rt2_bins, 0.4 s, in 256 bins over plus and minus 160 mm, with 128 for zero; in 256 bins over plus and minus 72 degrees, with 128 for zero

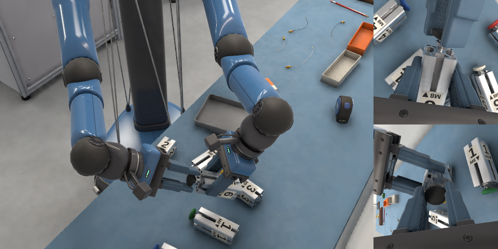R 744 42 156, 3 87 -49, 51 -44 -74, 29. L 744 92 134, -1 -50 -86, -100 0 0, 40. Camera 1245 -43 870, -68 11 -73, 16 99 0

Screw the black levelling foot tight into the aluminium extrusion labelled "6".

0 128 128 128 128 128 128 160 128 128 128 128 128 128 174
